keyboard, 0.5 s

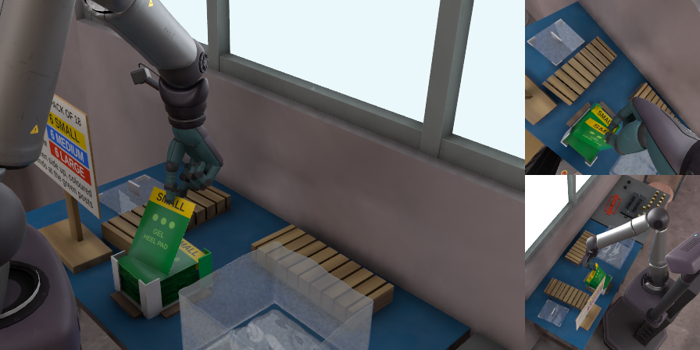R -145 540 919, -35 84 -42, 53 55 65, 0, tips 16 40 124, 16 54 125, 6 45 64, -10 42 58, -22 41 52. Base. Camera 707, 0 48 88, 100 -1 0

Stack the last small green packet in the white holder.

> a13 s13 e4
